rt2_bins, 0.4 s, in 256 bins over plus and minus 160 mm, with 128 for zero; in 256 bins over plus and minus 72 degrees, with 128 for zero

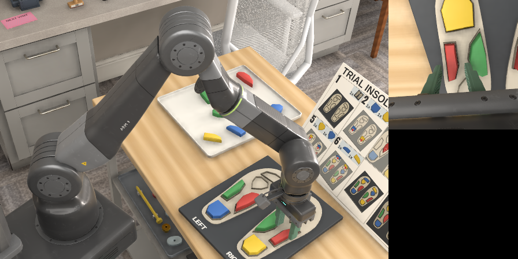R 386 -421 51, 0 0 -100, 28 96 0, 39. Base. Camera -363 -772 1102, 56 48 -68, 66 -75 1

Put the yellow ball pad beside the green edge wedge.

0 157 172 139 128 128 145 163 128 128 128
